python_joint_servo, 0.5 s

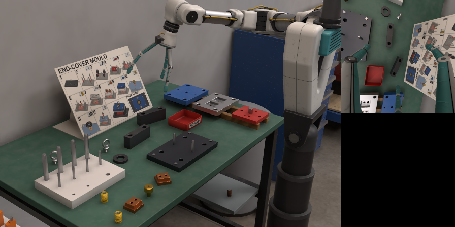R joints 75 35 -74 105 74 -82 87, 637 -49 1074, 21 25 -95, 93 -36 12, 175, tips 0 -96 200, 83 48 200, -83 48 200. Torso joints 475. Base. Camera -417 1346 1735, 52 -75 -42, -82 -58 3
arm.servo_j([1.312, 0.616, -1.286, 1.829, 1.291, -1.435, 1.513])
arm.gripper.move(0.175)
arm.move_thumb(0.000, -0.096, 0.200)
arm.move_index(0.083, 0.048, 0.200)
arm.move_middle(-0.083, 0.048, 0.200)
torso.move(0.475)
base.move(0.000, 0.000, 0.000)

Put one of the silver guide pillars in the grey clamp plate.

arm.servo_j([1.498, 0.482, -1.449, 1.692, 1.496, -1.613, 1.397])
